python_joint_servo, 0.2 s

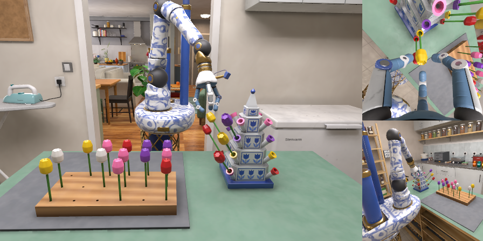R joints -47 3 -7 129 -20 28 115, 401 232 243, 39 11 -92, 49 -86 11, 44, tips 0 -30 147, 26 15 147, -26 15 147. Torso joints 585. Base. Camera 1293 88 452, -96 3 -28, 3 100 1
arm.servo_j([-0.813, 0.048, -0.118, 2.245, -0.343, 0.496, 2.001])
arm.gripper.move(0.044)
arm.move_thumb(0.000, -0.030, 0.147)
arm.move_index(0.026, 0.015, 0.147)
arm.move_middle(-0.026, 0.015, 0.147)
torso.move(0.585)
base.move(0.000, 0.000, 0.000)

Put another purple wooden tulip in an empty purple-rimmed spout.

arm.servo_j([-0.778, 0.010, -0.136, 2.201, -0.281, 0.596, 1.861])
arm.move_thumb(0.000, -0.029, 0.146)
arm.move_index(0.025, 0.015, 0.147)
arm.move_middle(-0.026, 0.014, 0.146)
